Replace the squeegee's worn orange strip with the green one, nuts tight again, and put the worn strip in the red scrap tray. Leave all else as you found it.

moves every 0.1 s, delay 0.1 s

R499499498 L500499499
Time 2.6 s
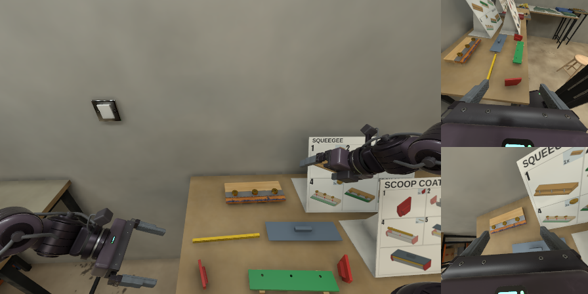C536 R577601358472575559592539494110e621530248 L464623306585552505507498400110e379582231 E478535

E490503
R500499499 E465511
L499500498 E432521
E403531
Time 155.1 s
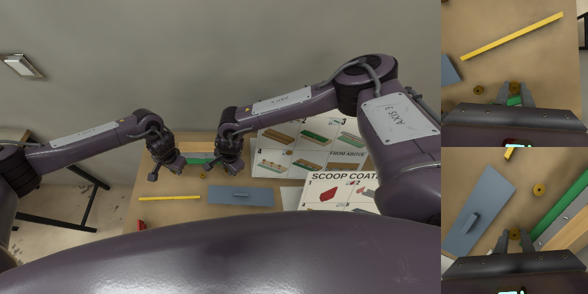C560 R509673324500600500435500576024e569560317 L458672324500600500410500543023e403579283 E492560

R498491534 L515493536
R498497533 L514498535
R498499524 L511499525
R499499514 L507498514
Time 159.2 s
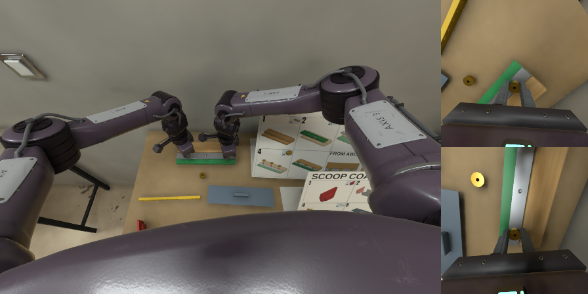C560 R507678341500600500500500600024e564569315 L464678341501600500459500591023e419576293 E492560

R501501499500555500500 L499501499500555501500e508487508
R501501499500555500500 L499501499500555500500
R501501499500554500500 L499501499500555500500
R501501499500554500500 L499501499500555500500e509485508
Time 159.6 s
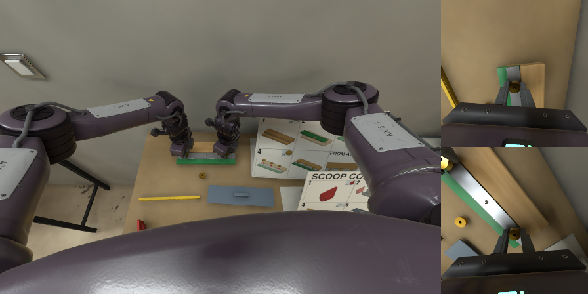C560 R507678341500600500575500567024e567576312 L465678342500600500540500592023e420570296 E492560

R501500499500554500500 L499501499501555500500
R501501499500554500500 L499501499501556500500
R501501499500555500500e499510495 L499501499500556500500
R501501499500555500500 L499501499500555500500
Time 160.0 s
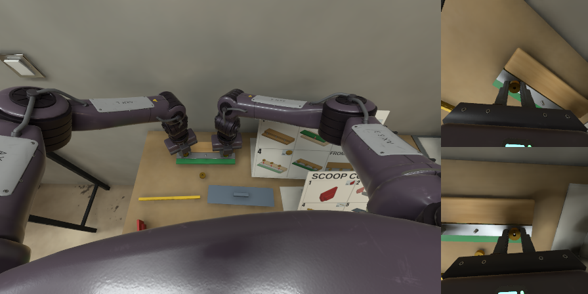C560 R507678341500600500599500489024e568582310 L465678341500600499595500531023e424562299 E492560

R501501499500555500500 L499501499501555500500e508491504
R501501499500554500500 L499501499501555500500e504499502
R501501499500554500500 L499501499500555500500e502503500
R501501499500555500500 L499501499500555500500e502504500
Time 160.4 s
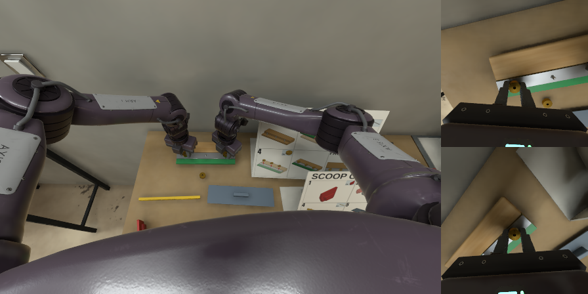C560 R507678341500600500559500419024e569587307 L465678341500600499587500450023e425560300 E492560

R501501499500555500500 L499501499500556500500e501503499
R501501499500554500500 L499501499500555500500e504501501
R501501499500554500500 L500501499500555500500e505500501
R501501499500554500500 L500501499500555500500e503502500
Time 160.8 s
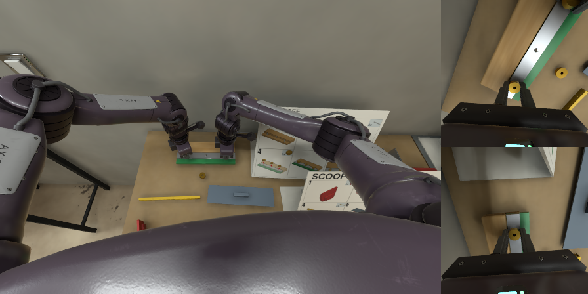C560 R507678341500600500479500402024e569592303 L465678341500600500521500402023e426560300 E492560

R501501499500552500500 L500501499500553500500
R501501498500540500500 L500501499500541500500
R501501498500526500510 L500501499500527500511
R501501498500513500500 L500501499500514500500
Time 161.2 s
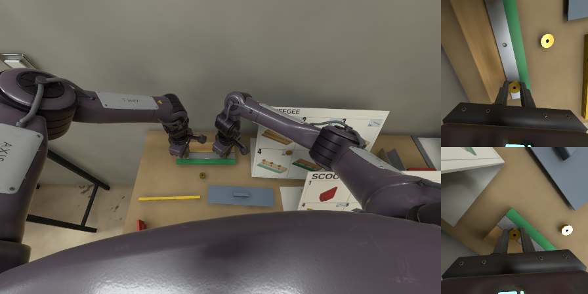C560 R507678341500600500426500432024e568596301 L464678341500600500461500408023e427557301 E492560

hold
hold
hold
R500499499
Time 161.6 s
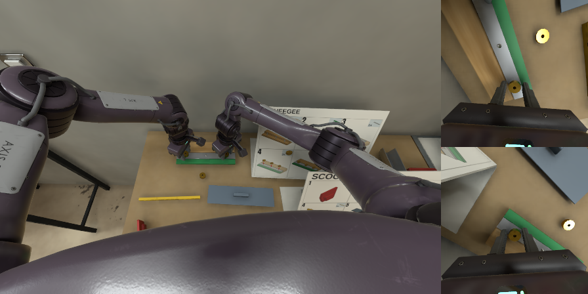C560 R507679340500600500424500435034e568596300 L464679341500600500457500410034e428557301 E492560

R500498499500496500500 L500498498500497500500
R499498499500480500500 L500498498500480500500
R499499499500461500500 L500499498500461500500
R500499499500451500500 L499500498500450500500
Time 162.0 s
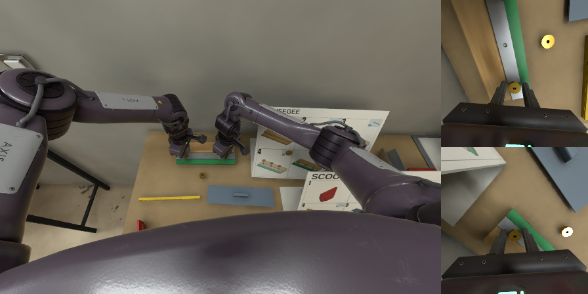C560 R507679341500600500448500415034e568594302 L464678341500600500487499401034e426559300 E492560

R500499499500447500500 L499500499500447500500
R500499499501446500500 L500500499500446500500
R500499499500445500500 L501499498500446500500
R500499498500445500500 L500499498501446500500
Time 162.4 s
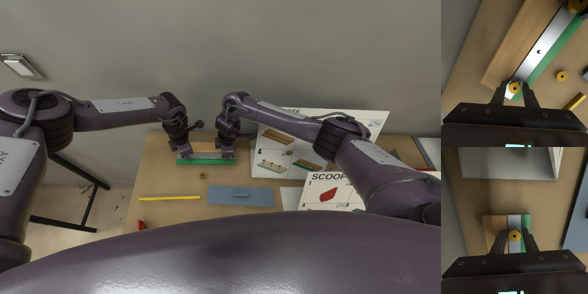C560 R507679340500600500527500404034e569590305 L464678341500600499564499423034e422566297 E492560

R499498499500446500500 L500499499501446500500
R500498499500446500500 L500499499500445500500
R500499499500446500500 L500499499500445500500
R501500499500446500500 L500500499500446501500
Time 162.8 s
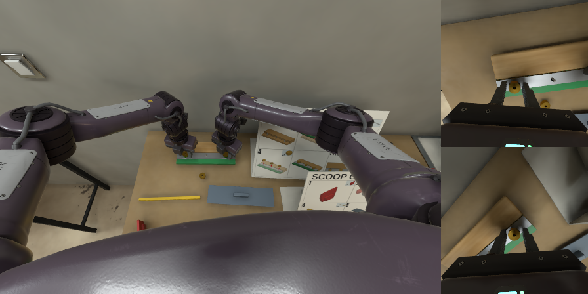C560 R507679341500600500590500455034e569585308 L465678341501600500600499496034e419573294 E492560

R500499499500445500500 L500500499500446501500
R500498499500445501500e496484509 L500499498500446500500
R500499498500446500500 L500499498500446500500
R500499499500446500500 L500499499500446500500
